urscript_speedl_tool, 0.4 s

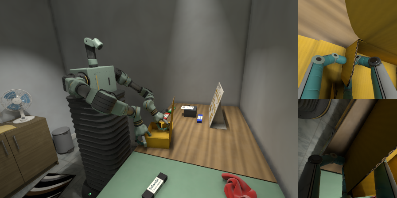R -61 551 799, 22 97 -10, 93 -24 -28, 15, tips 0 -15 129, 12 8 130, -17 5 130. L 107 542 981, 57 78 -26, 42 -55 -73, 3, tips 0 9 133, 13 -4 133, -6 -1 133. Base. Camera 561, -2 28 96, 100 7 0

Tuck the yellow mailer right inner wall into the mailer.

speedl(in_tool([0.000, 0.000, 0.000, 0.00, 0.00, 0.00]), a=5) # right
rq_move(254) # right
set_thumb([0.000, -0.002, 0.003]) # right
set_index([-0.004, -0.004, -0.006]) # right
set_middle([-0.002, 0.002, 0.004]) # right
speedl(in_tool([0.000, 0.000, 0.000, 0.00, 0.00, 0.00]), a=5) # left
rq_move(223) # left
set_thumb([0.000, 0.019, 0.000]) # left
set_index([0.016, -0.016, 0.000]) # left
set_middle([-0.017, -0.014, 0.000]) # left
set_base([0.000, 0.000, 0.000])
